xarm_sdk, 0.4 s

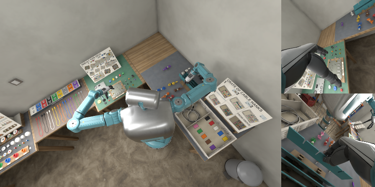R 360 -455 147, 1 0 -100, -39 92 0, 0, tips 15 39 124, 21 52 126, 5 53 125. L 348 345 308, 0 0 -100, -83 56 0, 96, tips 15 12 123, 21 -106 124, 4 -106 125. Base. Camera -222 -88 1450, 40 10 -91, -15 -97 -17
right.set_servo_cartesian([359.8, -455.5, 146.7, -179.8, 0.3, -157.2])
right.set_gripper_position(0)
right.move_thumb(15.4, 39.3, 123.9)
right.move_index(21.4, 52.0, 125.6)
right.move_middle(4.5, 52.9, 125.0)
left.set_servo_cartesian([348.3, 345.4, 307.8, -179.8, 0.1, -124.0])
left.set_gripper_position(850)
left.move_thumb(15.2, 12.0, 123.1)
left.move_index(21.2, -105.7, 124.2)
left.move_middle(4.1, -106.2, 125.3)
base.move(0.0, 0.0, 0.0)

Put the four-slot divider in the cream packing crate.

right.set_servo_cartesian([358.9, -440.1, 172.4, -180.0, 0.1, -157.2])
right.move_thumb(17.3, 53.2, 118.4)
right.move_index(20.2, 42.1, 121.4)
right.move_middle(3.9, 48.1, 122.8)
base.move(-0.1, 0.0, 0.0)
